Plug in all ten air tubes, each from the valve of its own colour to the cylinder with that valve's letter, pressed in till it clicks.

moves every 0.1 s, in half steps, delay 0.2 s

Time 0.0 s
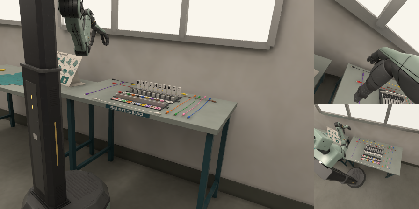C517 R378547801500600500566500575115t519487648i527625649m505626650r484626645e367550715

hold
B500500499
B500500496
B500500491
B500500486
B500500482
B500500478
R502500499 B500500474
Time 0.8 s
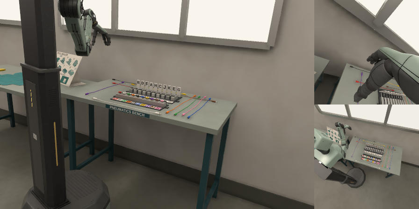C517 R384547800500600500568500573115t519487648i527625649m505626650r484626645e371550714

B500500470
B500500466
B500500463
R502500499 B500500459
B500500456
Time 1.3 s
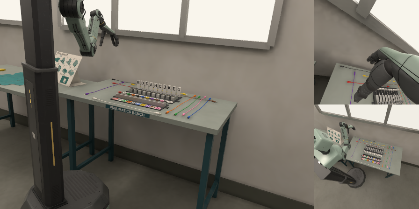C517 R407547796500600500577500563115t519487648i527625649m505626650r484626645e382550713

B500500452
R502498499 B500500449
B500500446
B500500444
R500500500 B500500441
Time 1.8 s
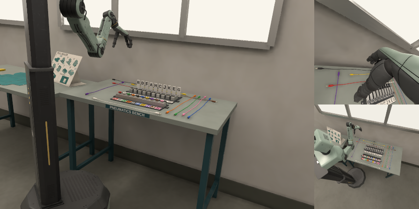C517 R435547785500600500587500549115t519487648i527625649m505626650r484626645e399550707

B500500439
B500500437
B500500436
B500500434
B500500433
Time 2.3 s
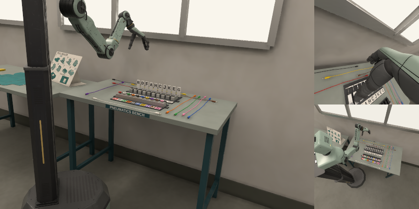C517 R472547764500600500596500528115t519487648i527625649m505626650r484626645e418550696

R501500497 B500500432
B500500431
B500500430
B500500430
B500500430
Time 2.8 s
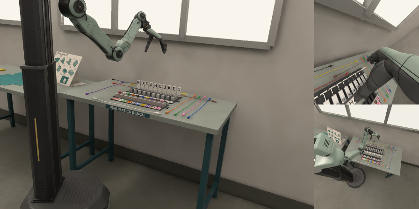C517 R505547729500600500600500501115t519487648i527625649m505626650r484626645e435550678

B500500431
B500500432
B500500433
B500500434
B500500435
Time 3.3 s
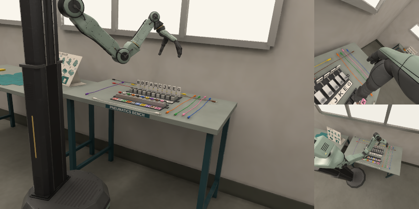C517 R528547687500600500597500475115t519487648i527625649m505626650r484626645e447550656

B500500436
B500500438
B500500441
B500500444
B500500446
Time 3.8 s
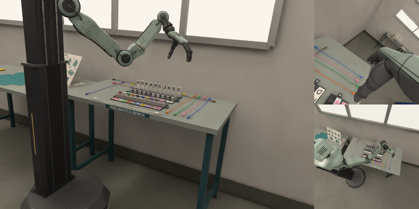C517 R539547644500600500587500451115t519487648i527625649m505626650r484626645e453550634

R501500502 B500500449
B500500452
B500500455
R498498501 B500500459
B500500463
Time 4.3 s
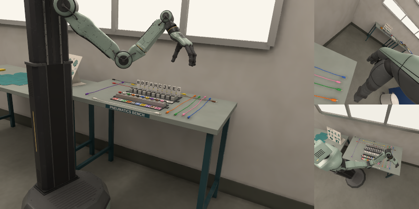C517 R540547608500600500576500435115t519487648i527625649m505626650r484626645e453550616

B500500466
B500500469
B500500474
R501500502 B500500478
B500500482
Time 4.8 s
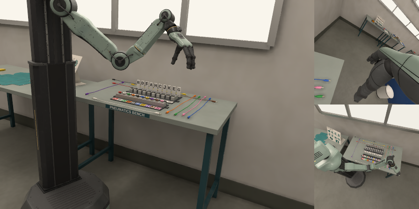C517 R536547584500600500566500425115t519487648i527625649m505626650r484626645e452550605

R499500503 B500500486
B500500491
B500500495
B502500498
B510500500
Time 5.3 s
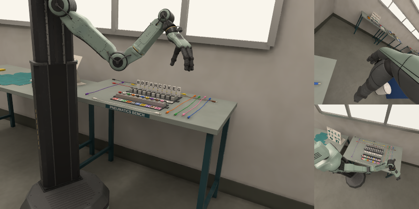C517 R533547575500600500562500422115t519487648i527625649m505626650r484626645e451550601

R502500499 B521500501
B532500501
B541500501
B549500501
B553500500
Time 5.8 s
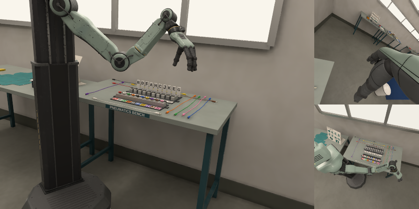C517 R542546564500600500562500422115t519487648i527625649m505626650r484626645e459550590

B554500500
B554500500
B551500500
B545500500
B537500501
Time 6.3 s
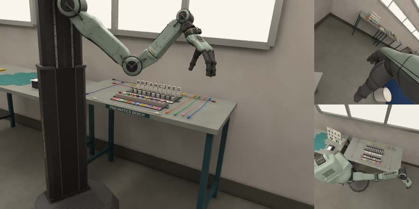C517 R559547543500600500562500422115t519487648i527625649m505626650r484626645e478550567

B527500501
B516500500
hold
B500500502
B499500506
